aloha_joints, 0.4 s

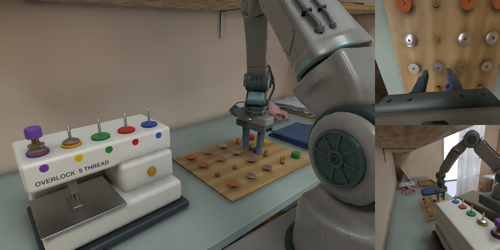R joints 15 42 -23 107 27 36 31, 477 -264 60, 0 1 -100, 100 8 0, 43. Torso joints 537. Base. Camera -44 329 418, 79 -51 -34, -55 -83 -2
[0.260, 0.730, -0.400, 1.874, 0.471, 0.633, 0.536, 0.39, 0.537, 0.000, 0.000, 0.000]

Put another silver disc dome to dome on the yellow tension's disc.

[0.265, 0.743, -0.393, 1.872, 0.477, 0.620, 0.532, 0.39, 0.536, 0.000, 0.000, 0.000]
